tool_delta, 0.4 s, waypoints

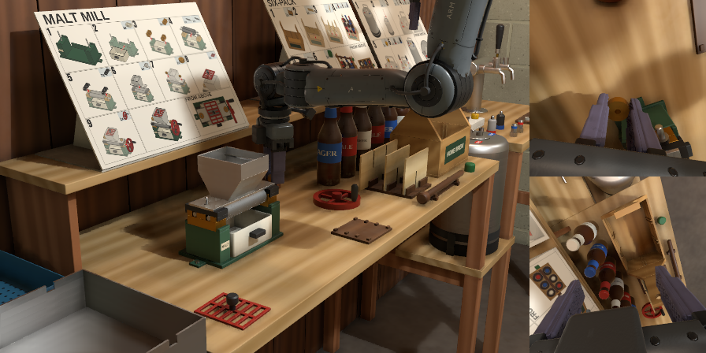R 450 159 1846, -3 100 0, 65 2 -76, 94. L 21 433 1363, 0 100 1, 37 1 -93, 26. Base. Camera 1332, 0 30 95, 100 0 0

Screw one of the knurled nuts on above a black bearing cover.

R500500500 L498508455500499407474 B500500500
